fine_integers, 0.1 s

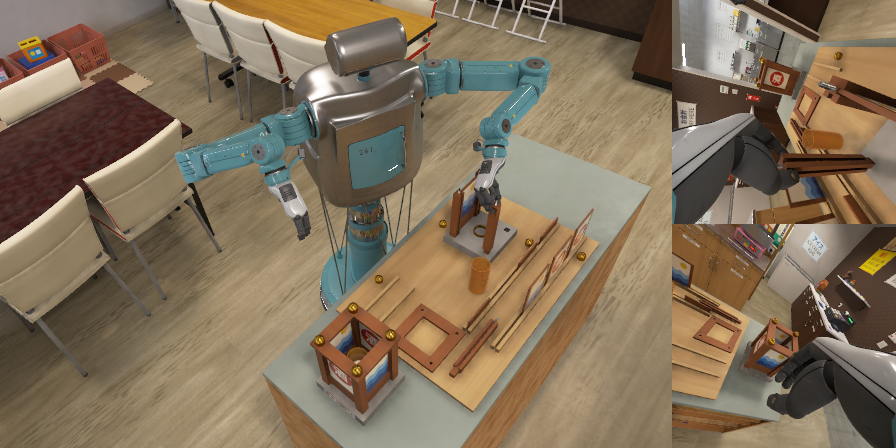R 400 -360 1156, 0 0 -100, 100 0 0, 19, tips 15 30 125, 21 64 126, 4 64 125. L 491 185 1040, 47 16 -87, -40 91 -5, 8, tips 14 -31 124, 15 -63 125, 6 -45 63. Base. Camera 1279 -565 2101, -65 22 -73, 42 90 -10
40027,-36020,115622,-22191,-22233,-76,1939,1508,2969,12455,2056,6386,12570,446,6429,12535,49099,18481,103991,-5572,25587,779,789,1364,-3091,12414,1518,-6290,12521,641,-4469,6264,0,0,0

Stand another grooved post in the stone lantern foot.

40024,-36020,115623,-22191,-22233,-77,1993,1501,3000,12458,2008,6426,12573,449,6425,12533,49086,18484,103776,-5569,25595,783,0,1636,-5296,11613,1892,-3951,11625,638,-4483,6275,9,-8,2
